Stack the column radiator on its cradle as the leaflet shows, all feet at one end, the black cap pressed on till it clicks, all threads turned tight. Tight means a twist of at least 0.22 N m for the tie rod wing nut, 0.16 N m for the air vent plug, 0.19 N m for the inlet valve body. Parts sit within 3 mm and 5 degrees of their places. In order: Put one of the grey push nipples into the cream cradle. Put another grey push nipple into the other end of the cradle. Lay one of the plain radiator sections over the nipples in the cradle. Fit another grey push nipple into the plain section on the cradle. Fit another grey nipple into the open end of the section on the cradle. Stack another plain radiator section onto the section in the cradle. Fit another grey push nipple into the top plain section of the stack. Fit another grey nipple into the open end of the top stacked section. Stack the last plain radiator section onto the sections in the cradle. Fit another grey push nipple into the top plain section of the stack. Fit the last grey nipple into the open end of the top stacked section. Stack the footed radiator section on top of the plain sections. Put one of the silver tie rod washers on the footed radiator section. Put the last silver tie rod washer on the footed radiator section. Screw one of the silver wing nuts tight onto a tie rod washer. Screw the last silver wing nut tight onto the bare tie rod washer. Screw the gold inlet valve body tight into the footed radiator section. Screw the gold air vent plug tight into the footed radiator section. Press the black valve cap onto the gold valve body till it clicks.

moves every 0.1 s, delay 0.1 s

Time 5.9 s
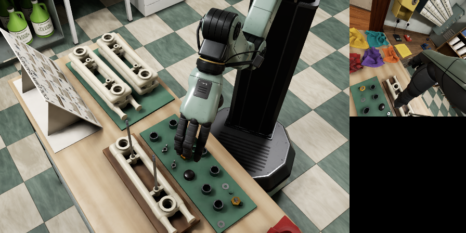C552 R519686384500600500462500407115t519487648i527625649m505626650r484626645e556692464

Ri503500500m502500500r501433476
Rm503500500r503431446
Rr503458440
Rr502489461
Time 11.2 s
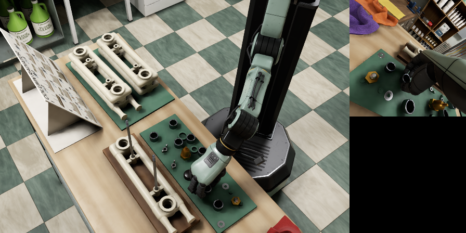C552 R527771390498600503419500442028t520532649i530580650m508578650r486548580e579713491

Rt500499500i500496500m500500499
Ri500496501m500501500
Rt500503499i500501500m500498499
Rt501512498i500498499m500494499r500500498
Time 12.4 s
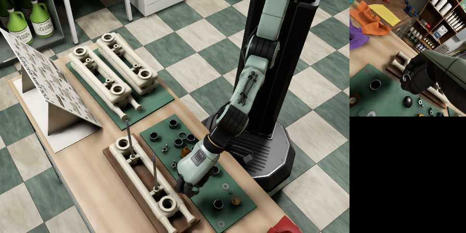C552 R515755382498600504419500442023t520535649i530577650m508576650r486549572e573709482

R461485479t501518495i499492498r500501497
R465494484499500500500
R473503490m500490496r500501498
R484510496t500518495r500502499
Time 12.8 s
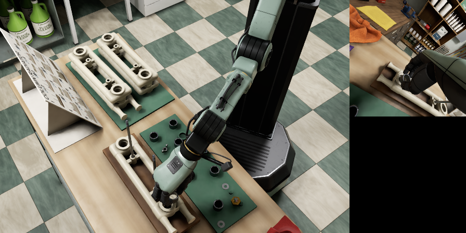C552 R498751373498600504419501442023t520535649i531577650m508576650r486550568e561697468

R495511498
R500508500
hold
hold
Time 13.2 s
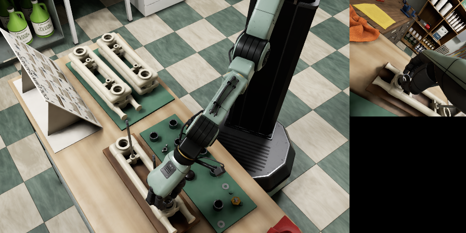C552 R496754373498600503419500442023t520535649i531577650m508576650r486552568e560696468

hold
R501503501
R501505501
R501506501
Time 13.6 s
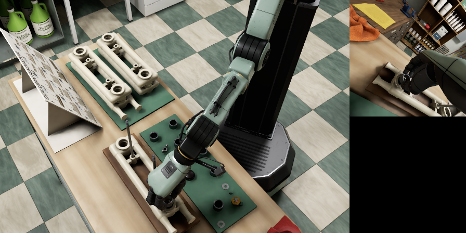C552 R496755373498600503419500442023t520535649i531577650m508576650r486552568e561697468

R500506500
R500506500
R500505500
R500503500
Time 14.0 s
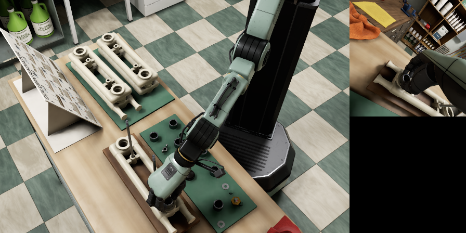C552 R496758373498600503419500442023t520535649i531577650m508576650r486552568e561697468

R500501500
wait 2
R500500500t500509498i499496499m500495498
R500501500t499500500i500499500m500499500
Rt500499500i500501500m500501500
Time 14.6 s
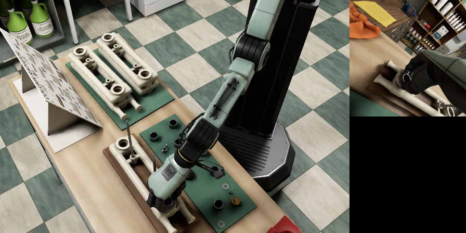C552 R496759373498600503419500442023t520534649i530577650m508577650r486552568e561697468

hold
Rt500500499i500501500m500501500
R501498500t500501500m500499500
R503491501t500498500i500503500m500503500
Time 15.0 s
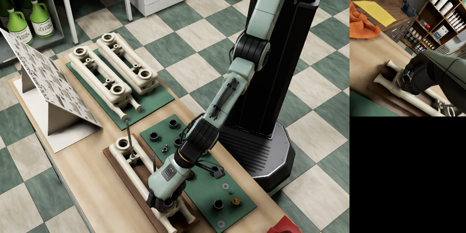C552 R496759373498600503419500442027t520532649i531579650m508578650r486552568e561697468

R507483504500501500500t500494500i500507500m500508499r500499503
R518482512500502502500t500492500i500509500m500510499r500499506
R528486522501502503500i500506500r500499506
R528494535501503502500r500499506
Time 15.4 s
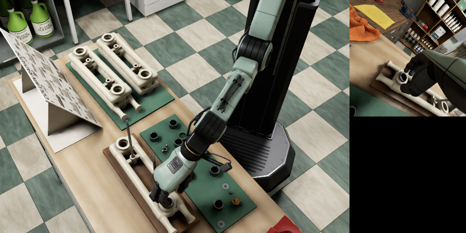C552 R502752376496600503418498443041t520526649i531586650m508587649r486551572e564700471

R519498545500504501500r500498505
R505502552500505500500r500498505
R490504554500506499500
R480505552500506498500
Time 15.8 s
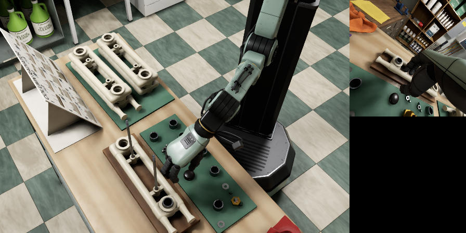C552 R507751396494600502414496449044t520525649i531588650m508588649r486549579e573711488

R475505550500506498500
R473504549500506498500
R473504549500506498500m500499500
R473505549500506498500
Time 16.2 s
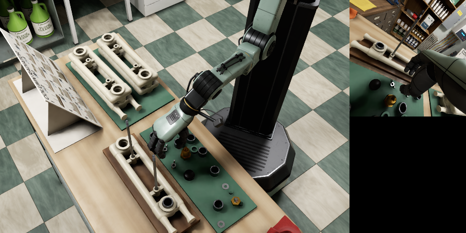C552 R496753418497600501410498457044t520525649i531588650m508588649r486548579e574715500

R473506547500505498500
R476509542499505499500
R480513535500505500500
R488517522500503500500
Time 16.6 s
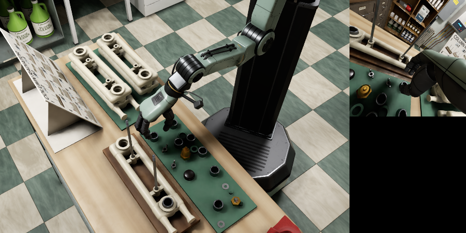C552 R484758439500600500406500465044t520524649i531588650m508587649r486548579e574718510

R495517509
R499511503
hold
R500501500
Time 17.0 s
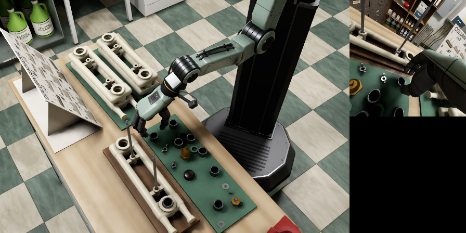C552 R483762442500600499406500466044t520524649i531588650m508587649r486548579e575718511

hold
R500501500
R500508499
R500517500
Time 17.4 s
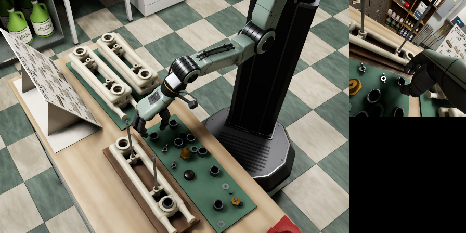C552 R482763442500600499406500466044t520524649i531588650m508587649r486548579e575718511

R500519500
R500516500t500502500i500498500m500499500
R500510500t500505500i500495500m500496500
R500505500i500495500
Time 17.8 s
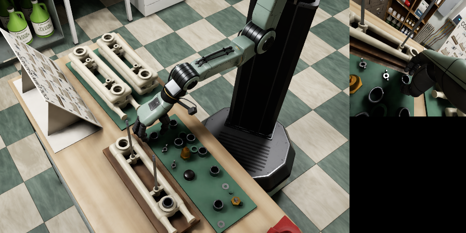C552 R482770442500600500406500466042t520525649i531586650m508587649r486548579e575718512

Rt500504500i500495500m500496500
Rt500504500i500495500m500496500
Rt500504500i500495500m500496500
Rt500504500i500495500m500496500
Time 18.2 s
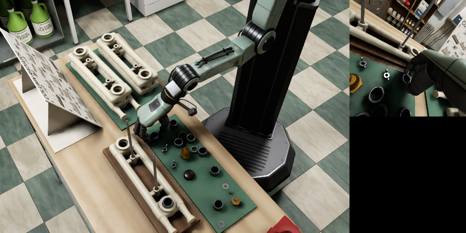C552 R482771442500600500406500466029t520532649i531579650m508581649r486548579e575718512

Rt500504500i500495500m500496500
Rt500499500i500499500m500496501
Rm500496501
R501500500501500500500t500508498i499495499m500498499r500500499
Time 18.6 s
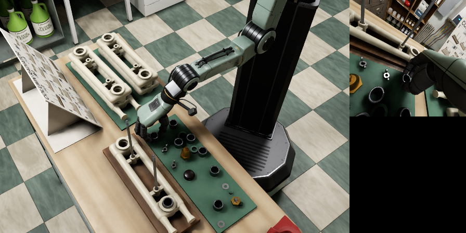C552 R482771442500600500406500466027t520531649i531577650m508577650r486548579e575718512

Rt501517496i499492498m500497497r500500496
R500498500m500497497
R499491500i499492498m500495498r500500496
R497481499500499500500r500500497
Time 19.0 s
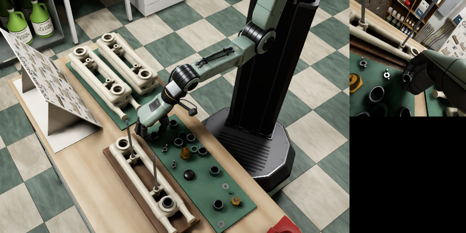C552 R483770442500600501406500466023t519534648i531576650m508577649r486548576e575718512

R491472496500496500500t503513497r500500497
R484467492500494500500r500501497
R475468487500492500500
R468473483500490499500r500501497
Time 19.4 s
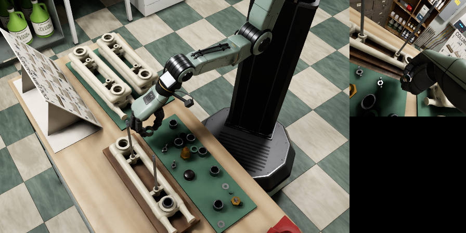C552 R477758439499600500409500459023t519534649i531576650m508577649r486549572e571717509

R464480481500490499500t502515496i498491497m499494498r500501497
R464486480500490500500t503517496i498490497m499493498r500501497
R469495483499492501500t503519495i498489497m499493497r500501498
R477502487499494501500m500493497r500502499
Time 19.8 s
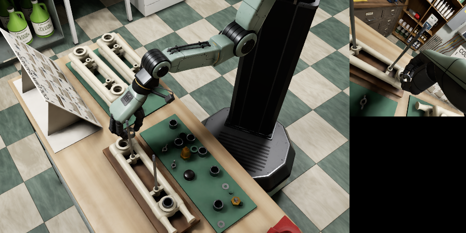C552 R462750431500600501416501446023t519534649i531576650m508576649r486550568e556710500

R487509493
R495512497
R500509500
hold
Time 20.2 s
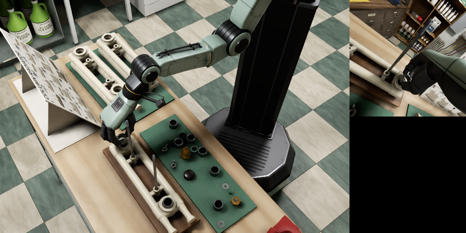C552 R457755428500600500418500443023t519535649i531576650m508576649r486552568e550707497

hold
hold
R501502500
R501505499
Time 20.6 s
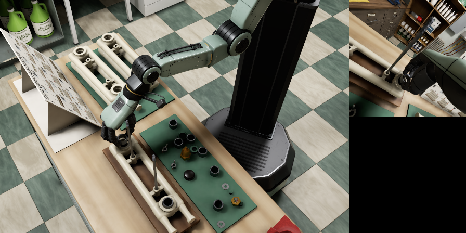C552 R457755428500600500418500443023t519535649i531576650m508576649r486552568e550707497

R501506499t503516496i498490497m500494498
R500506500
R500506500
R500506500
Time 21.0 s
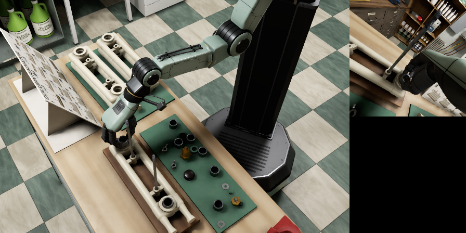C552 R457757428500600500418500443023t520534649i531576650m508576649r486552568e551707497

hold
hold
R501500500
hold
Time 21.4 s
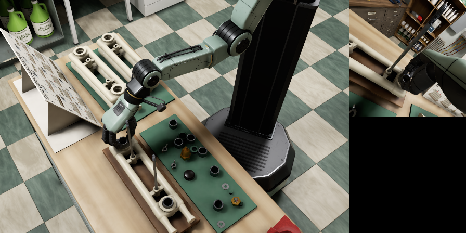C552 R457759428500600500418500443023t520534649i531576650m508576649r486552568e551707497

hold
hold
R500500500t501508498i499495498m500497499
R500501500t501500500i500499500m500499500
Rt500499500i500501500m500501500
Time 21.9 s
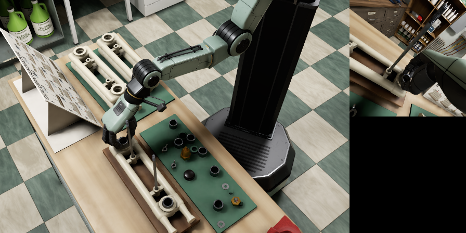C552 R457759428500600500418500443024t520534649i531577650m508577649r486552568e551707497

hold
Rt500500499i500501500m500501500
R501498500t500499500i500501500m500501500
R500491502t500495500i500505500m500505500r500500501
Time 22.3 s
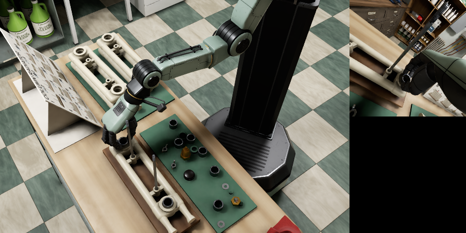C552 R457759428500600500418500443027t520532648i531578651m508578650r486552568e551707497

R500484506t500498500i500504500m500503500r500498503
R499482517500499500500t500496500i500505500m500505500r500498505
R499484529t500495500i500506499m500507500r500497507
R498487540t500492500i500508499m500509500r500498507
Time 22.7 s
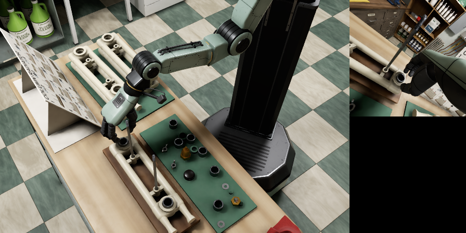C552 R457753433499600500418499442036t519528649i531584651m508583650r486550572e551708499

R498490546500499499500t500490500i500510500m500510500r500499506
R498493549t500489500i500511500m500511500
R497493549501499500500t500489500i500511500m500511500r500500502
R497493548501499500500t500489500i500511500m500511500
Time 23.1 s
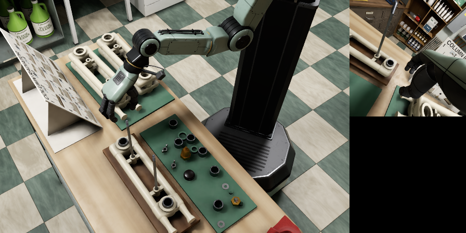C552 R456748453499600499419499441061t519516649i531596650m508597650r486549579e554711508

R498494548t500489500i500510500m500511500
R498495549t500489500i500510500m500511500
R497495549501499499500t500489500i500510500m500511500
R497495549t500489500i500511500m500510500
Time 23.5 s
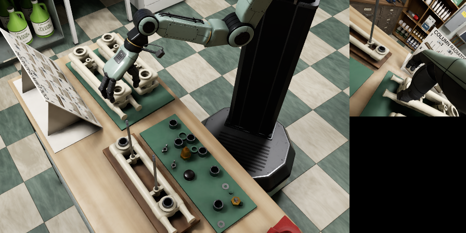C552 R455746475499600500420499441089t519502649i531610650m508611650r486548579e557713516

R497495549t500492500i500508500m500507500
R497496548500499500500
R497496548
R498496549
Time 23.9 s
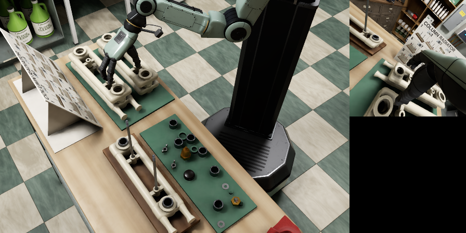C552 R453744496499600499421499439108t519492649i531620650m508619650r486548579e556714523

R497496549501500499500
R497497548501499499500
R497499546
R498504540
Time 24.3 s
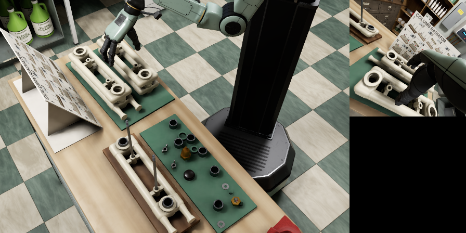C552 R452742517500600500421499438108t519492649i531620650m508620650r486548579e554713529

R499508532
R499512518
R499514506
R500509500
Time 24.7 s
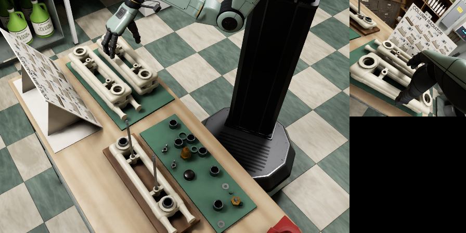C552 R451746529500600500421500438108t519492649i531620650m508620650r486548579e553712534

R501503500
hold
R500500500
R500501500
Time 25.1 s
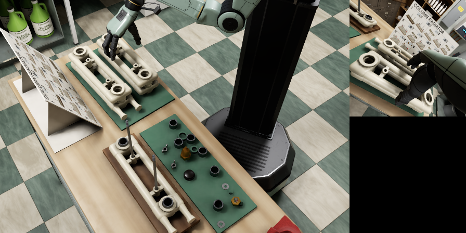C552 R452748529500600500421500438108t519492649i531620650m508620650r486548579e554712534

R500509500
R500518500
R501523500
R501524500
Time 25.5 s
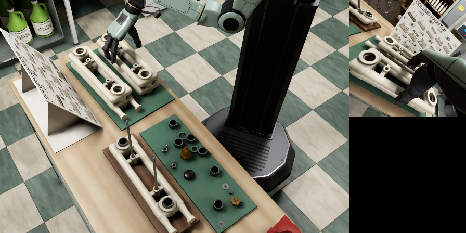C552 R451753529500600500421500438108t519492649i531620650m508620650r486548579e554713534

R500522500
R500518500
R501510500
R501503500
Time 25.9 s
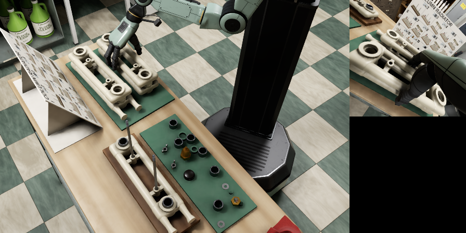C552 R452762529500600500421500438108t519492649i531620650m508620650r486548579e556713533

R500500500
Rt500501500i500499500m500498500
Rt500505500i500496500m500495500
Ri500496500
Rt500504500i500496500m500495500
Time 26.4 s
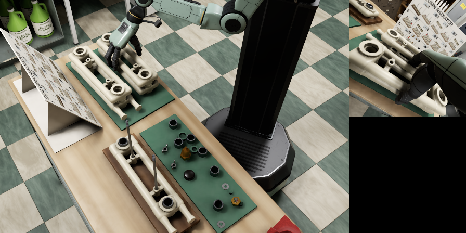C552 R452762529500600500421500438102t519496649i531617650m508616650r486548579e556713533

Rt500504500i500496500m500495500
Rt500504500i500496500m500495500
Rt500504500i500496500m500495500
Rt500504500i500496500m500495500
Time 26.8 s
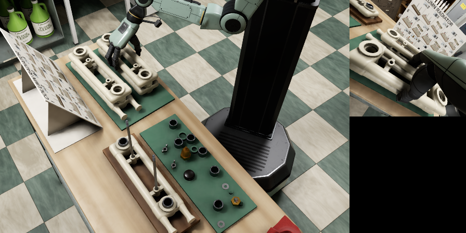C552 R452762529500600500421500438090t519501649i531611650m508609650r486548579e556713533

Rt500504500i500496500m500495500
Rt500499500i500501500m500499500
Rt501514500i499494500m500493499r500500499
Rt501530498i499486500m500486498r500500496
Rt502542495i499479500m500480497
Rr500500496
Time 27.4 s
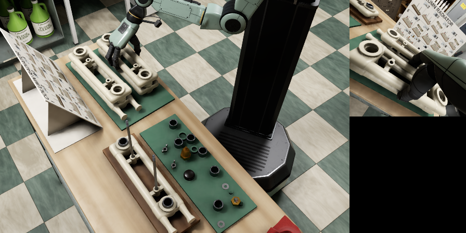C552 R452762529500600500421500438082t520506649i530608650m508607650r486549578e556713533

Rt502542494i499477499m499477496r500500497
R500496500r500500497
R500493500m499477496r500501497
R499490500
